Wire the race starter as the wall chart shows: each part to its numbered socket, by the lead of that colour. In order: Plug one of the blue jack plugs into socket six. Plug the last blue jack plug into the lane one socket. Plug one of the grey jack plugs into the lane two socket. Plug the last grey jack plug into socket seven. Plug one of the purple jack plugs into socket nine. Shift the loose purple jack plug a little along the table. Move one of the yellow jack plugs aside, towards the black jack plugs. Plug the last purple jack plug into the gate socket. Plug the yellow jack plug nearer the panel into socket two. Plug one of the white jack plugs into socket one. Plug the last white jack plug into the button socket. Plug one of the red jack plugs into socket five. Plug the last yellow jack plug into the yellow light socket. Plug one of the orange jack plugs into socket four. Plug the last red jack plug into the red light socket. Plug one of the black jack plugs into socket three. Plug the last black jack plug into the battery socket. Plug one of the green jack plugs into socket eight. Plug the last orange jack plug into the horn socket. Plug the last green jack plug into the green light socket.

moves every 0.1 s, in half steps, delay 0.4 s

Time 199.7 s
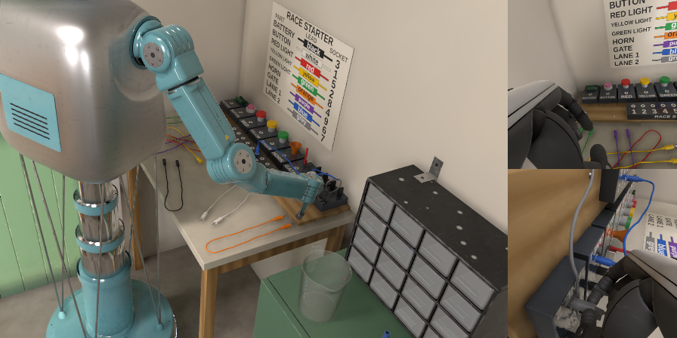C535 R580732560576556533460500592001t517534607i519554609m506545563e502667492 L426673629542586472445500417012t517472607i517434608m506456574e338674596

Rt501506497i500497495m500499505
Rt501497500i499508498m500501507
Rt501494501i499511499m500499508
Rt501493501i499511500
Rt500495500i499506501m500499504
Rt500499499i500502500
hold
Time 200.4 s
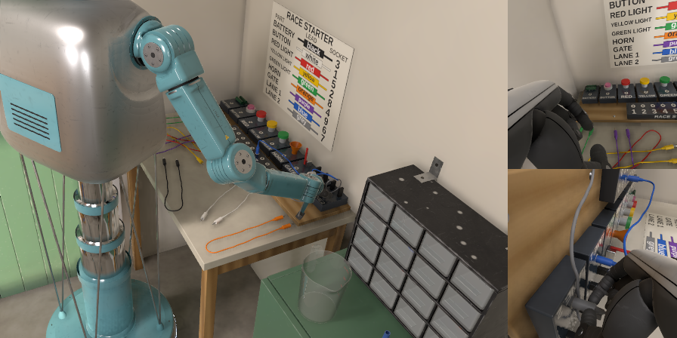C535 R581732560576556533461500592002t517534606i519557607m506544567e502667492 L426673629542586472445500417012t517472607i517434608m506456574e338674596

R497500499i500499500m500500501
R492500495
R485492491
R475480488
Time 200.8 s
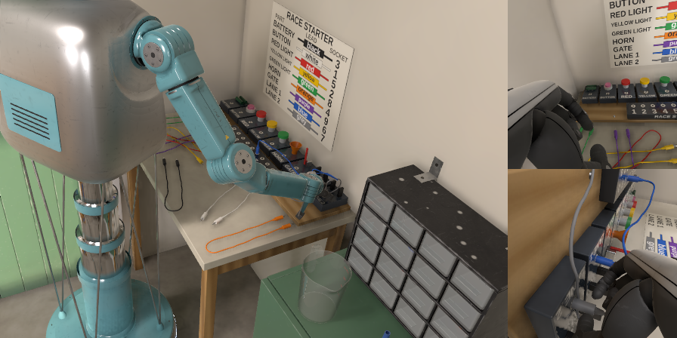C535 R580732560576556533460500592013t518527607i518567608m506543574e502667492 L426673629542586472445500417012t517472607i517434608m506456574e338674596

R470464486
R469452485
R473442489
R484436494
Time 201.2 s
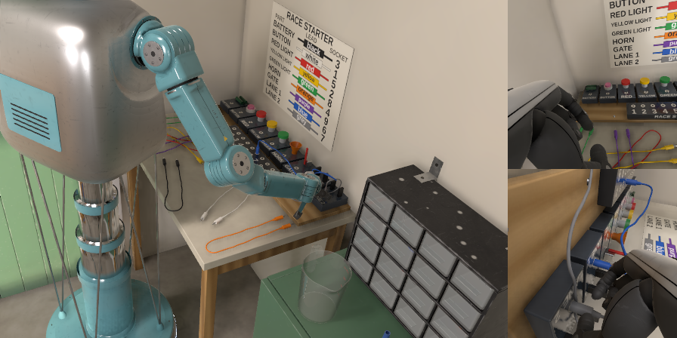C535 R578731558576556533461500592012t518527606i517566608m506543574e501667490 L426673629542586472445500417012t517472607i517434608m506456574e338674596

R493426497e543426448
R500414500
R499424503
R499448503
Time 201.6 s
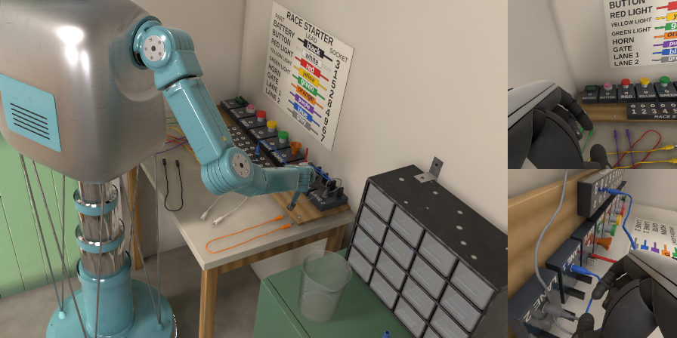C535 R572720556576556532461500592012t518528606i517566608m506543574e500661475 L426673629542586472445500417012t517472607i517434608m506456574e338674596

R500472500
R500490500
hold
hold
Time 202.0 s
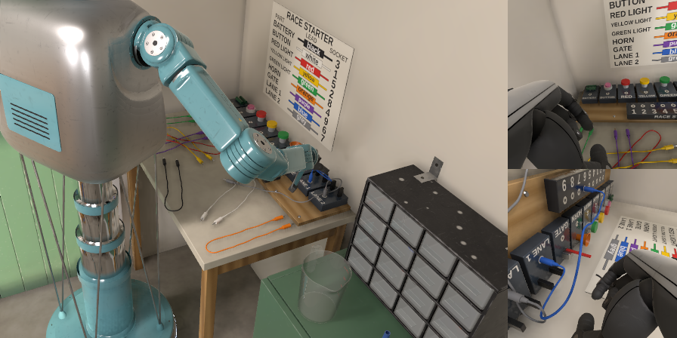C535 R571704556576556533461500592012t518528606i517566608m506543574e510643466 L426673629542586472445500417012t517472607i517434608m506456574e338674596

hold
hold
R502500499
hold
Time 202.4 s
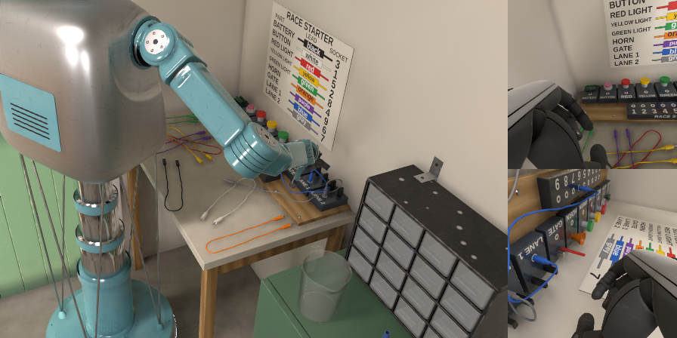C535 R571702556576556533461500592012t518528606i517566608m506543574e512639465 L426673629542586472445500417012t517472607i517434608m506456574e338674596

hold
hold
hold
hold
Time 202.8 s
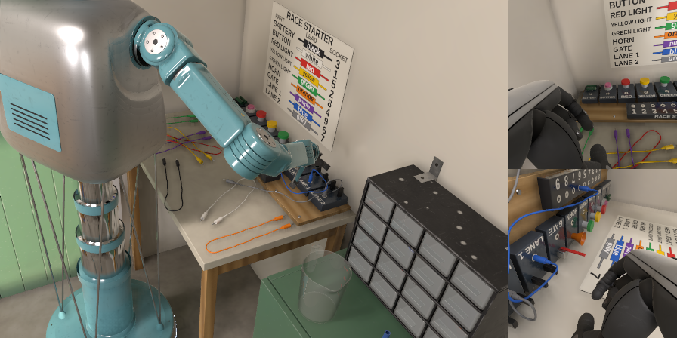C535 R572702556576556533461500592012t518528606i517566608m506543574e512639465 L426673629542586472445500417012t517472607i517434608m506456574e338674596

R498502501501500502500
R497504502501502504500
R494506506502502506500
R491508508503502508500
R488512510502504511500
R486512511503504512500
R484516513504504514500
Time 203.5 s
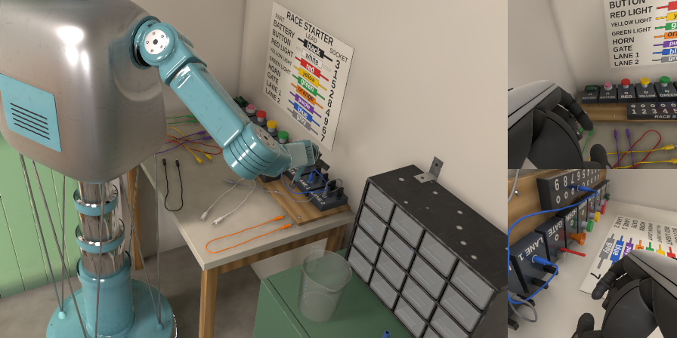C535 R571702556576557532461499592012t518528606i517566608m506543574e512639465 L426673629542586472445500417012t517472607i517434608m506456574e338674596

R481518515505504516500e498514508
R480516518505504518500e502512511
R479518519506506520500e506508513
R475520521507506522500e507506515
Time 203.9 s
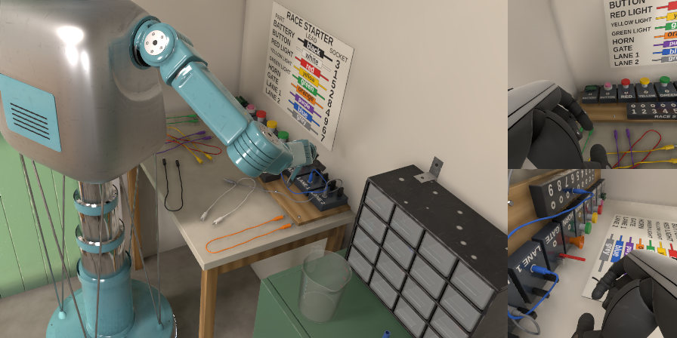C535 R569705558572562532464494593012t518528606i517566608m506543574e514639467 L426673629542586472445500417012t517472607i517434608m506456574e338674596

R474518522505506523500e506508513
R472518523505506523500e508506516
R470520524507508526500e506506517
R469518525509508528500e508506519
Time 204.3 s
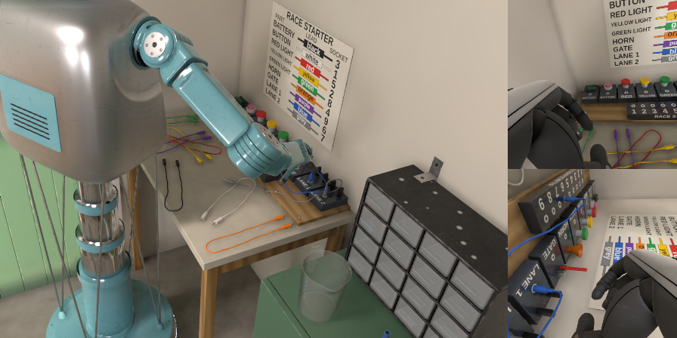C535 R564709561565569532468486594012t518528606i517566608m506543574e514641469 L426673629542586472445500417012t517472607i517434608m506456574e338674596

R467516526506506527500
R465516527506506527500
R463514527507506529500e504506521
R461514525508506531500e506504520
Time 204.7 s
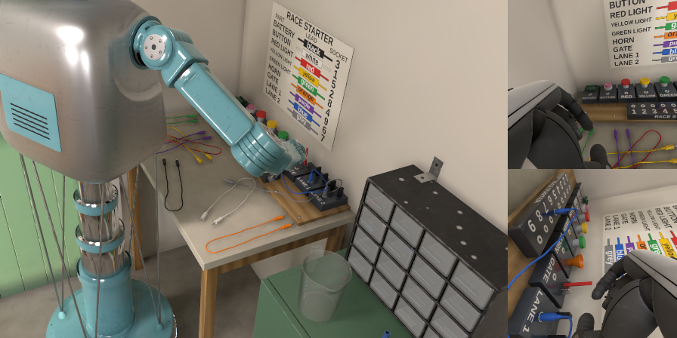C535 R558713566553578532477477594012t518528606i517566608m506543574e516642472 L426673629542586472445500417012t517472607i517434608m506456574e338674596

R463514524506506532500e509502521
R457514526506506534500e511500521
R459512525505506533500e511498521
R462510518502506532500e513496520
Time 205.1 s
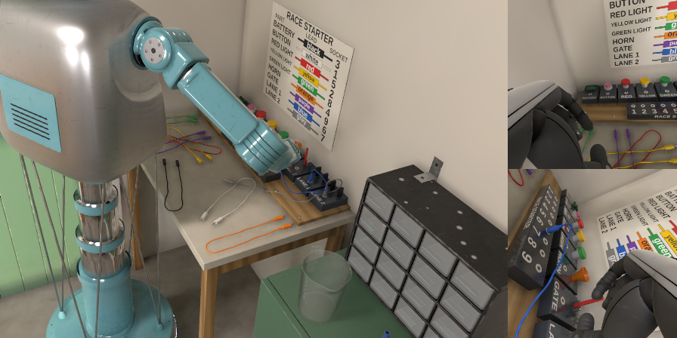C535 R550717572538586534487469594012t518528606i517566608m506543574e518643476 L426673629542586472445500417012t517472607i517434608m506456574e338674596

R462510515502504532500e513496520
R464510514502504532500e512496518
R464510511499504532500e512492518
R467510507496504531500e509496518
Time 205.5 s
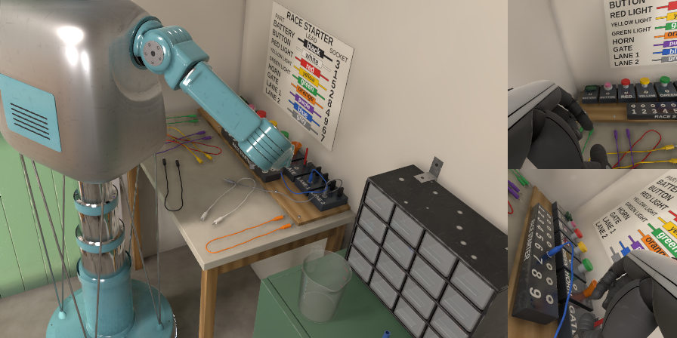C535 R541720577519591536499463593012t518528606i517566608m506543574e520644481 L426673629542586472445500417012t517472607i517434608m506456574e338674596

R469510504495504529500e510492515
R468510502495506529500e511494517
R472508501494506528500e510492515
R475508497493504526500e509494513
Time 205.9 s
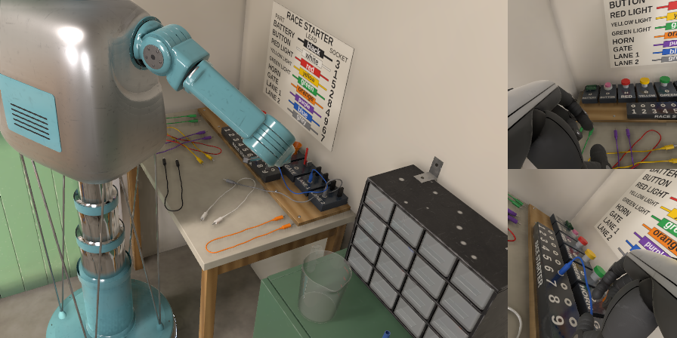C535 R532723580499593536510464593012t518528606i517566608m506543574e522643485 L426673629542586472445500417012t517472607i517434608m506456574e338674596

R478510495492504524500e509494513
R480510494491506523500e509494513
R484508494490506521500e508492512
R486508493489504519500e507492510
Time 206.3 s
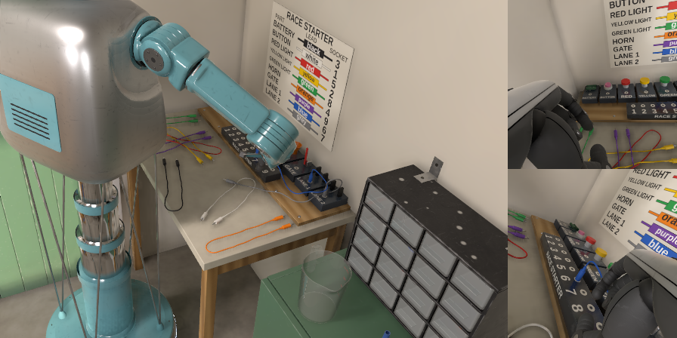C535 R525725581480592533521471593012t518528606i517566608m506543574e524642488 L426673629542586472445500417012t517472607i517434608m506456574e338674596

R487508492489504517500e505494508
R489508490491506515500e505494508
R492506491490506514500e505494508
R495506492490504511500
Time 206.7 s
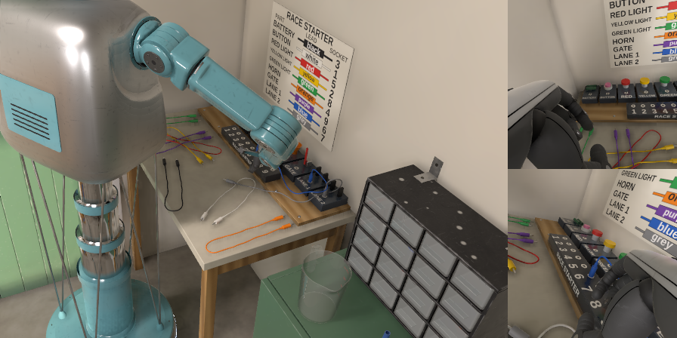C535 R520727580466590528528481594012t518528606i517566608m506543574e526641491 L426673629542586472445500417012t517472607i517434608m506456574e338674596

R495506492492504510500
R497504495495504508500
R497504495496502505500
R498502497496502505500
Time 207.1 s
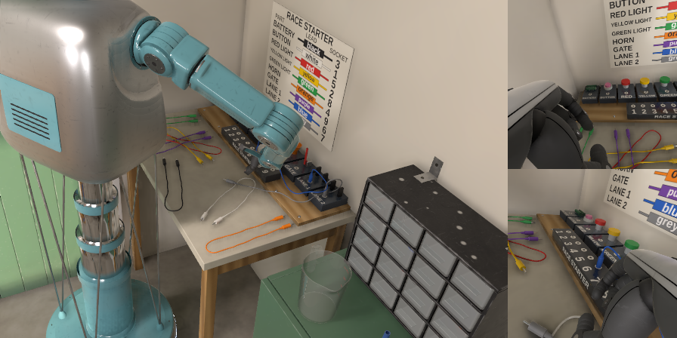C535 R517728577457587523533492594012t518528606i517566608m506543574e527639493 L426673629542586472445500417012t517472607i517434608m506456574e338674596

R499500498
R499502498498500501500
hold
hold
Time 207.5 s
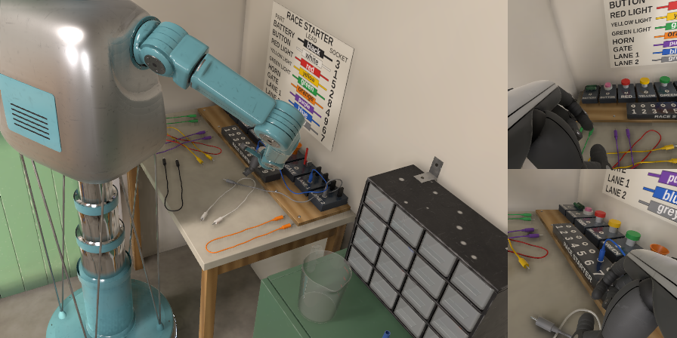C535 R516729576452586520536498593012t518528606i517566608m506543574e528638494 L426673629542586472445500417012t517472607i517434608m506456574e338674596

R498502501
R497510502
R494522502
R489538502
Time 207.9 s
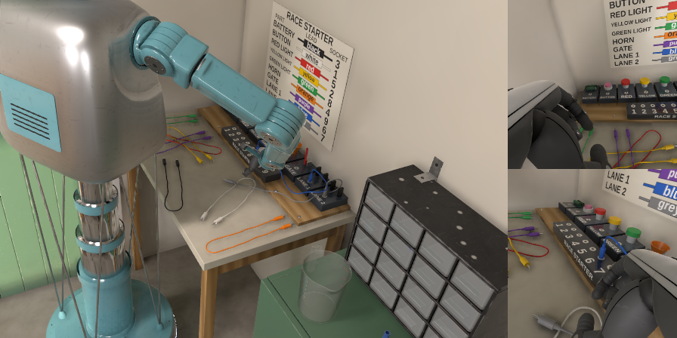C535 R516730575451585519536500593012t518528606i517566608m506543574e528638494 L426673629542586472445500417012t517472607i517434608m506456574e338674596

R489548505
R491540504
R492526503e482528502
R497514502
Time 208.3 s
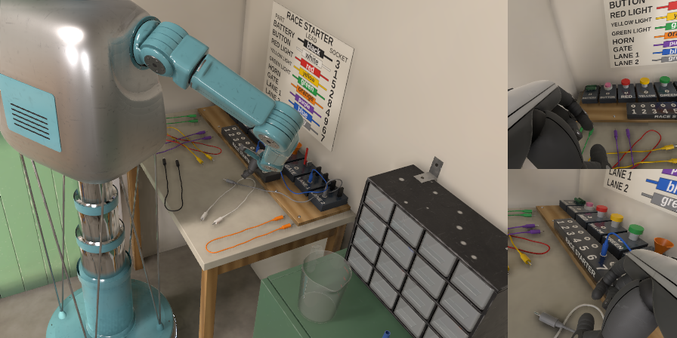C535 R515733576451585519536500593012t518528606i517566608m506543574e527640495 L426673629542586472445500417012t517472607i517434608m506456574e338674596

hold
hold
hold
hold
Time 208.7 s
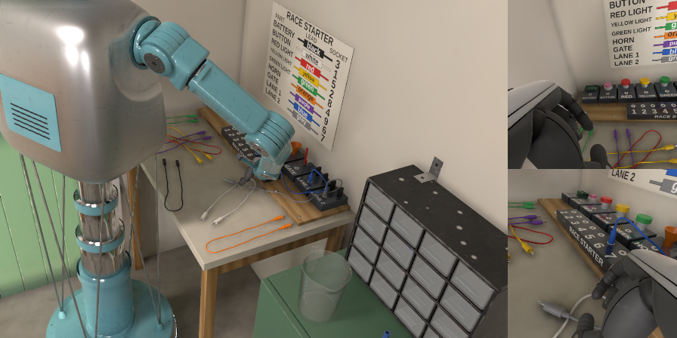C535 R513740577451585519536500593012t518528606i517566608m506543574e523647497 L426673629542586472445500417012t517472607i517434608m506456574e338674596

R492502503501502502500
R483504506502502503500
R470510510503502508500
R465518513504502509500
R467524512503502508500
R473526510502502506500
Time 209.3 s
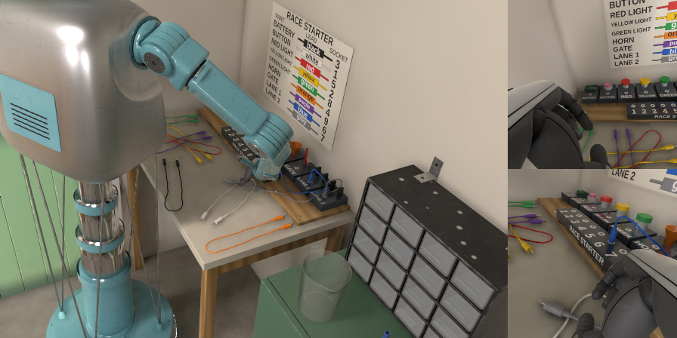C535 R512741577451585520537500593012t518528606i517566608m506543574e522649497 L426673629542586472445500417012t517472607i517434608m506456574e338674596

R483522506
R491518504
R498514501
R500510500
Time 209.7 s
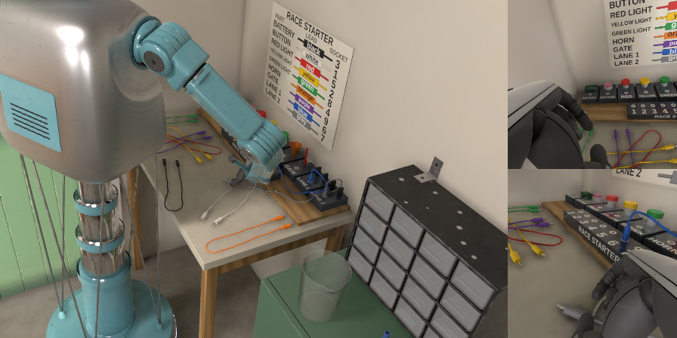C535 R506744579446582522538500592012t518528606i517566608m506543574e519654498 L426673629542586472445500417012t517472607i517434608m506456574e338674596

hold
R499506498
Rt499502500i500498500
Rt499505501i500496501
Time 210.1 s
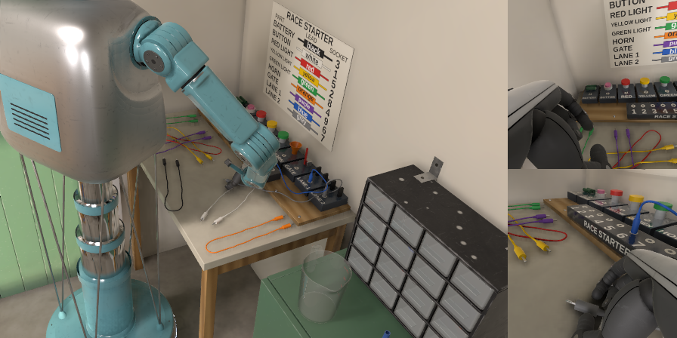C535 R503748581445581523539500592012t518528606i517566608m506543574e516658500 L426673629542586472445500417012t517472607i517434608m506456574e338674596

hold
Rt499504500i500496500
Rt499503500i500495500
hold
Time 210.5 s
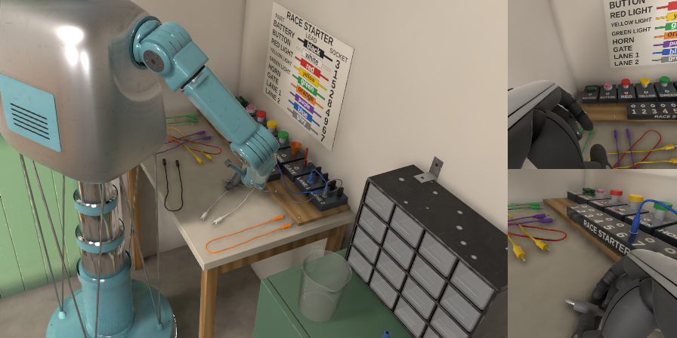C535 R503748581445581523539500592012t518528606i518565607m506543574e515658500 L426673629542586472445500417012t517472607i517434608m506456574e338674596

Rt499502500i500496501
Rt499503500i500496501
Rt499502500i500498500
Rt500502498i501497498m500500499
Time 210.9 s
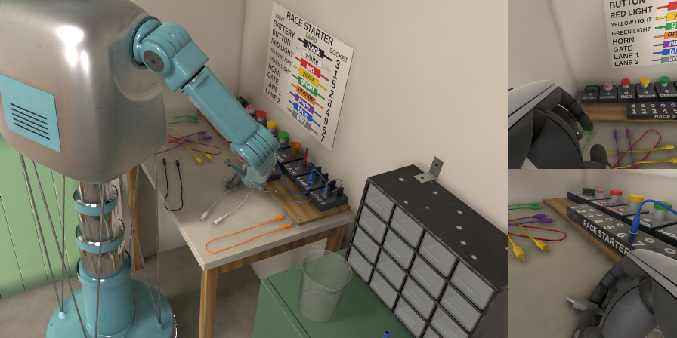C535 R503748581446581523539500592005t518532606i518561607m506543574e515658500 L426673629542586472445500417012t517472607i517434608m506456574e338674596

Rt500505496i501494496m500500497
Rt500509495i502491495
Rm500500497
Rm500500497
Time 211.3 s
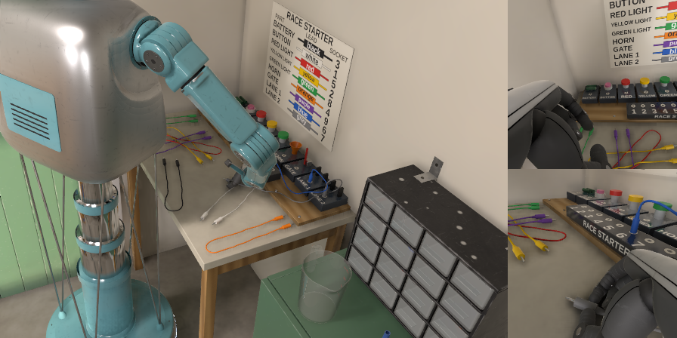C535 R503748581446581523539500592002t518534607i518557608m506543574e515658500 L426673629542586472445500417012t517472607i517434608m506456574e338674596

Rm500500497
Ri501491496m500500497
Rm500500497
hold
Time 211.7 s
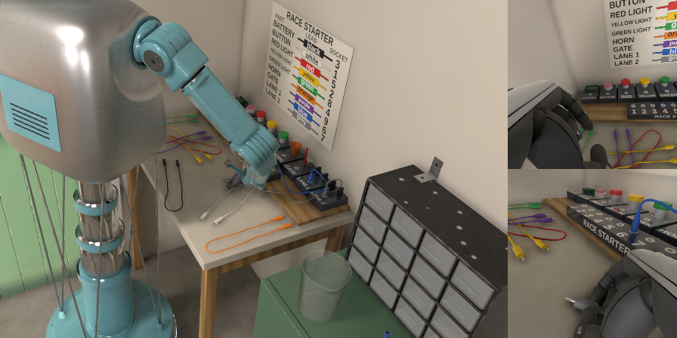C535 R503749581446581523539500592000t518535605i519556607m506544571e515658500 L426673629542586472445500417012t517472607i517434608m506456574e338674596

Rm500500497
hold
Rt500509496m500500497
hold
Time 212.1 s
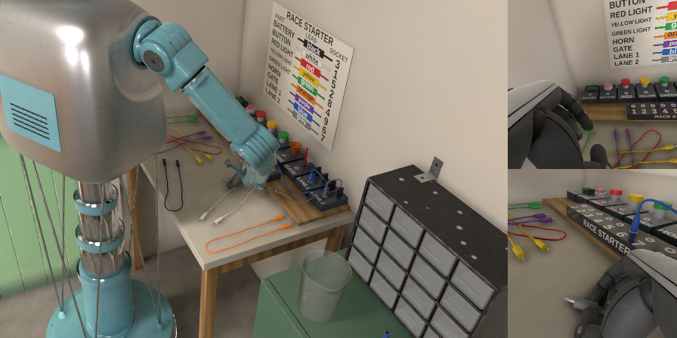C535 R503749581446581523539500592000t518535605i519556607m506544568e515658500 L426673629542586472445500417012t517472607i517434608m506456574e338674596

hold
R499496498m500501499
R499484498
R501462502t501508497i501492496
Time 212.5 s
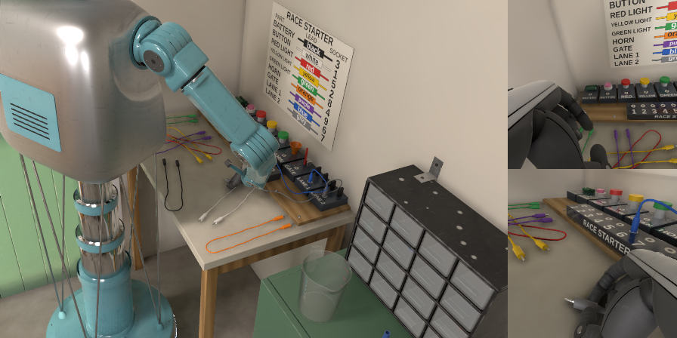C535 R503749581446581523539500592000t518535605i519556607m506544564e515658500 L426673629542586472445500417012t517472607i517434608m506456574e338674596

R502444503498500494500t500505498i500495497
R502432511490504478500t500504498i500495498
R503428515485510462500t501505497i501494497e560414523
R505436516478514452500t501506497i501493497e546430534
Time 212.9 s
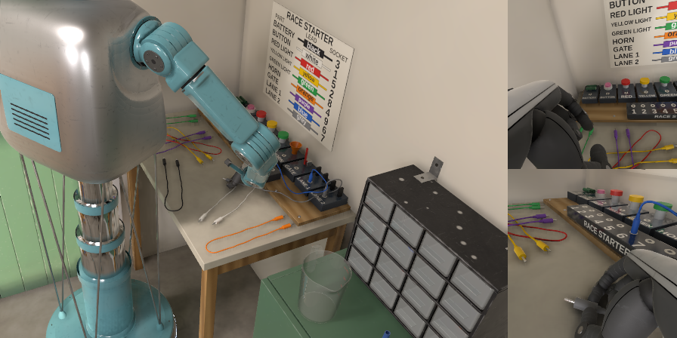C535 R503747581446581523539500592000t518535606i519556608m506545563e516657499 L426673629542586472445500417012t517472607i517434608m506456574e338674596

R504448514472516446500t501508497i501492496e526460547
R507462515470516446500t501509496
R510470520468514444500t501510495i502491495
R511478524467514445500
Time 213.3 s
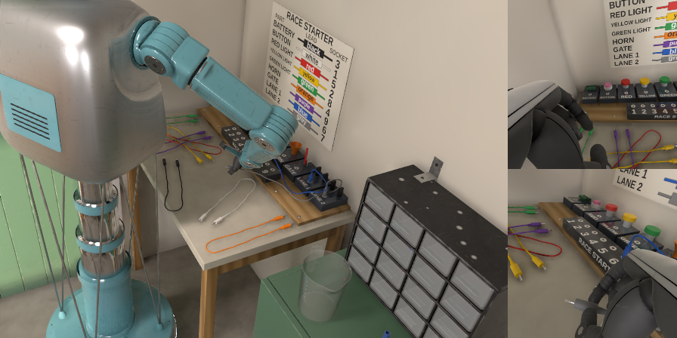C535 R504734583460589520542499591001t517535606i519556608m506545563e527643500 L426673629542586472445500417012t517472607i517434608m506456574e338674596

R513482527467514445500
R514488529465514446500
R518494531465516446500e453532607
R525500534463516447500e441528608
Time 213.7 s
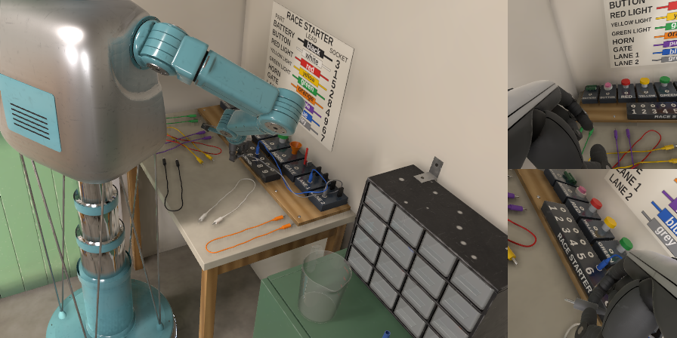C535 R507725585500600502552499585000t517535606i519556608m506545563e530639511 L426673629542586472445500417012t517472607i517434608m506456574e338674596

R530504538463514447500e431526600
R537510543463514450500e421526595
R546514544464512456500
R552516543476508470500
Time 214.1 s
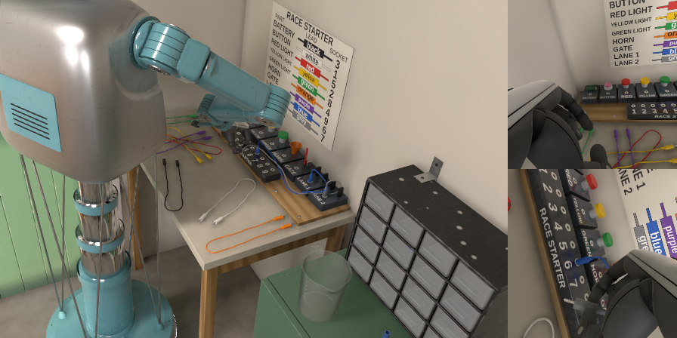C535 R513722590537590476560497580000t517535606i519556608m506545563e523646532 L426673629542586472445500417012t517472607i517434608m506456574e338674596

R551518538487504484500
R541516526496502493500
R524512515499500498500
R510506508t501509496
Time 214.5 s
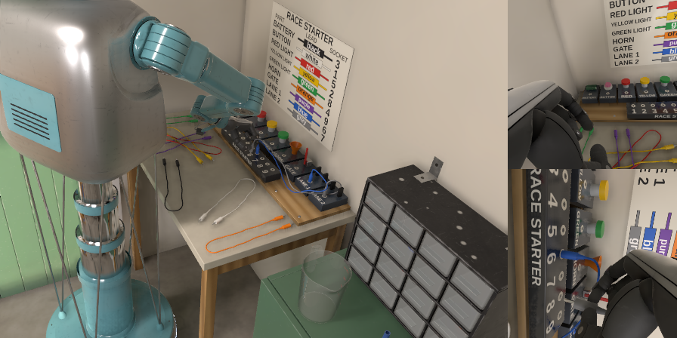C535 R522722597561561449567495574000t517535606i519556608m506545563e507651552 L426673629542586472445500417012t517472607i517434608m506456574e338674596

Rt501506498i500494497
R500502500t501505498i500495498
R500502500
hold
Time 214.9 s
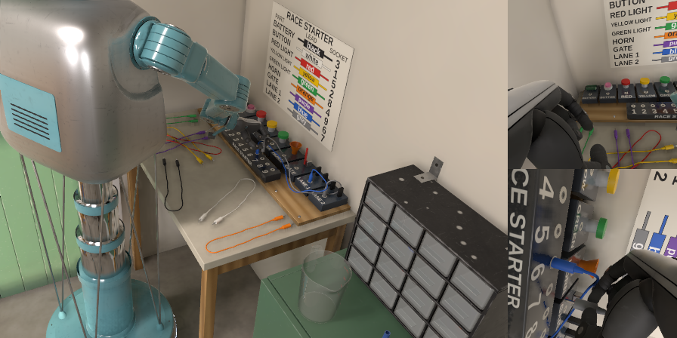C535 R531724602564553444568494573000t517535606i519556608m506545563e499653557 L426673629542586472445500417012t517472607i517434608m506456574e338674596

Ri501494497
R498504501t500506497
R499506503
R498510504502500499500t501506497
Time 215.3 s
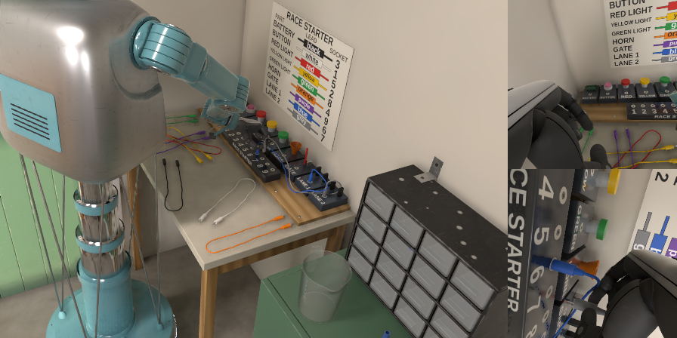C535 R531724603564553444568494573001t518535606i519556608m506545563e499653557 L426673629542586472445500417012t517472607i517434608m506456574e338674596

R497512502
R498514501
R500512500
R500510500
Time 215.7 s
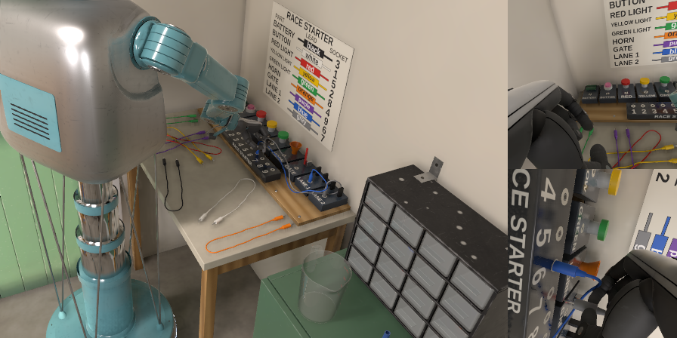C535 R531725603564553444568494573001t517535606i519556608m506545563e498653558 L426673629542586472445500417012t517472607i517434608m506456574e338674596

R500508500
R500508500
R498508501
R500508500
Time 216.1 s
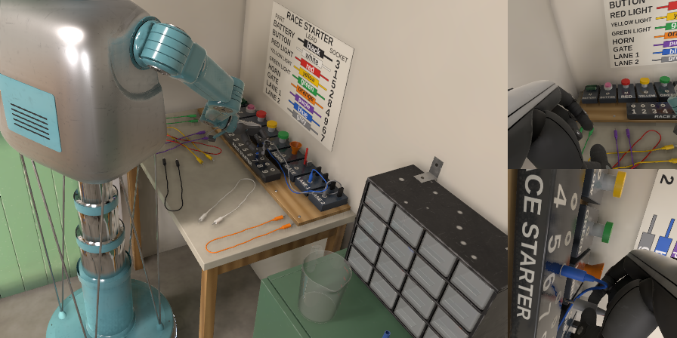C535 R531728604564553445568493573001t518535606i519556608m506545563e495655558 L426673629542586472445500417012t517472607i517434608m506456574e338674596

R500508500
R501510497
R501510497t501508497i501493496
R499508498t502509496i502491495
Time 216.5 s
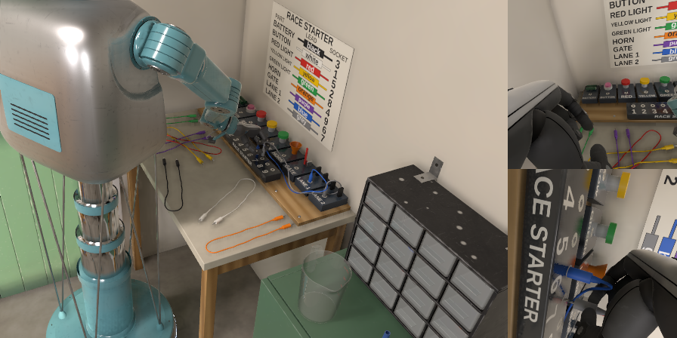C535 R531730604564553445568493573001t518535606i519556608m506545563e493656559 L426673629542586472445500417012t517472607i517434608m506456574e338674596

Rt502510495i502490494
Rt501511495i502489494
Rt502512494i503488493
R500504500t502514492i503486491
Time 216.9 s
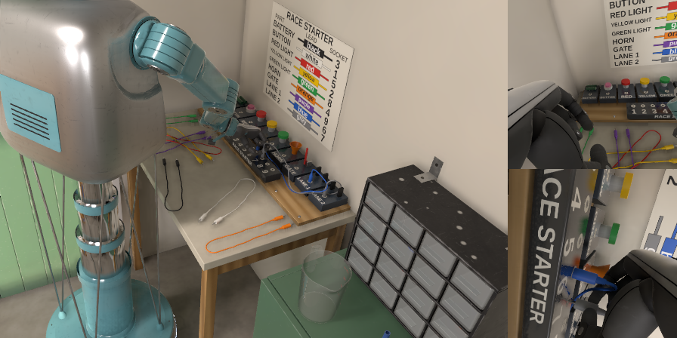C535 R531731603564553445568493573000t517535606i519556608m506545563e491656559 L426673629542586472445500417012t517472607i517434608m506456574e338674596

R500506500t502516491i503485490
R499512498
R499514496
R498516494
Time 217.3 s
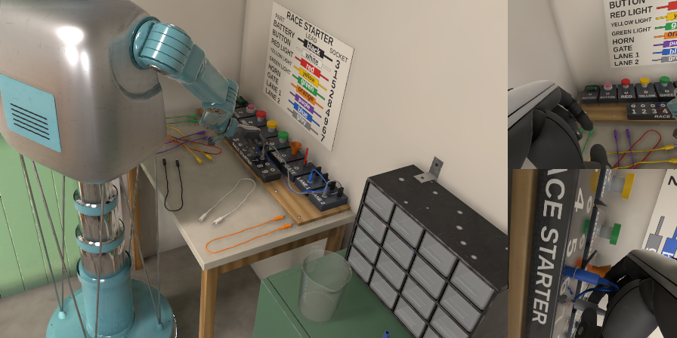C535 R531731603564553445568493573000t517535606i518556608m506545563e491657559 L426673629542586472445500417012t517472607i517434608m506456574e338674596

R498518494
R497520495
R496520493
R498518494
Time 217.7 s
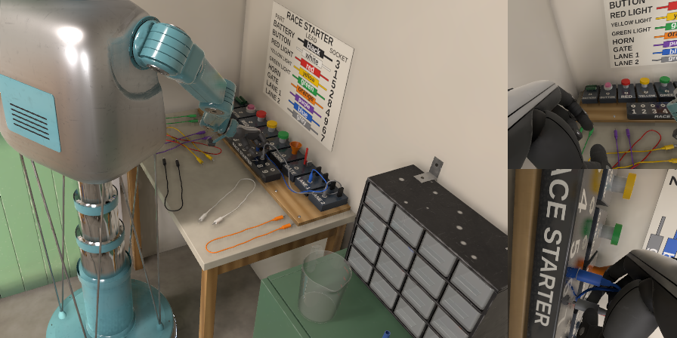C535 R531732603564553445568493573000t516535606i519556608m506545563e489657559 L426673629542586472445500417012t517472607i517434608m506456574e338674596

R498516494
R498514494
R499508498
R500502500
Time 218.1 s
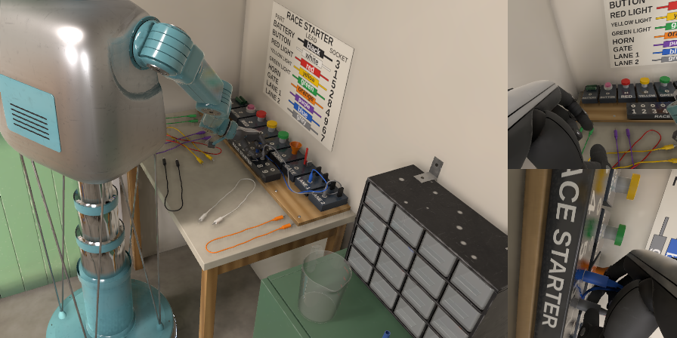C535 R531734603565553445568492573000t515536605i519556609m506545563e487658559 L426673629542586472445500417012t517472607i517434608m506456574e338674596

R501500502
hold
hold
hold
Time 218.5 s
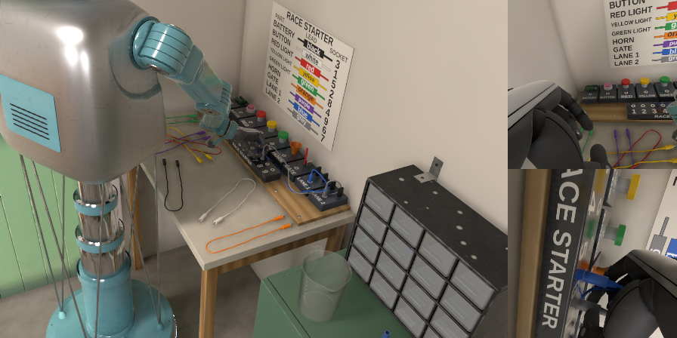C535 R531734603564553445568493573000t515536605i519556609m506545563e486658559 L426673629542586472445500417012t517472607i517434608m506456574e338674596

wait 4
Rt504515492
Rt503509496i501492494m500499504
Rt502499500i499503498m500500507
Rt502493500i499510499m500499510
Ri498510500
Rt501493501m500500505
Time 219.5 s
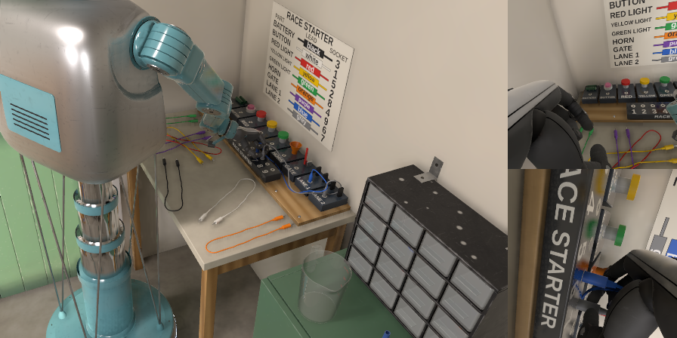C535 R531734604564553445568493573000t515536606i519556609m506545563e487658559 L426673629542586472445500417012t517472607i517434608m506456574e338674596

Rt501497501i499504500
hold
R498498501
R495494503t500501500
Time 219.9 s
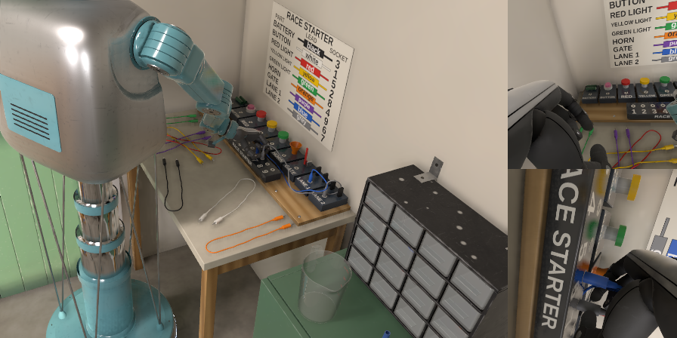C535 R531734604564553445568493573009t517530606i518564607m506543572e487658559 L426673629542586472445500417012t517472607i517434608m506456574e338674596

R491488508i500499500
R485476514i500498500
R482464516
R483448514
